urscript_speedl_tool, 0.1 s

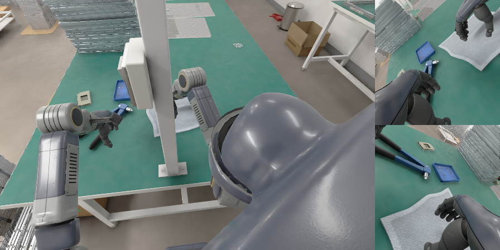R -79 544 535, 0 100 0, -72 0 69, 58, tips 15 10 125, 21 82 126, 4 84 126, -12 83 122, -28 85 109. L -257 505 381, 3 100 -1, 5 -1 -100, 58, tips 15 -10 124, 21 -82 126, 4 -83 125, -12 -83 122, -28 -85 109. Camera 606, 0 76 65, 100 0 0

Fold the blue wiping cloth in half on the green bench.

speedl(in_tool([-0.142, -0.145, -0.031, 0.01, -0.03, 0.38]), a=5) # right
rq_move(128) # right
set_thumb([0.001, -0.012, 0.001]) # right
set_index([0.000, 0.000, 0.000]) # right
set_middle([0.001, -0.014, 0.002]) # right
set_ring([0.000, -0.012, 0.000]) # right
set_little([0.000, 0.000, 0.000]) # right
speedl(in_tool([0.139, -0.136, 0.064, -0.01, 0.08, 0.17]), a=5) # left
rq_move(128) # left
set_thumb([0.005, -0.083, -0.015]) # left
set_index([0.000, 0.027, -0.005]) # left
set_middle([0.000, 0.000, 0.000]) # left
set_ring([0.000, 0.010, 0.000]) # left
set_little([0.000, 0.000, 0.000]) # left
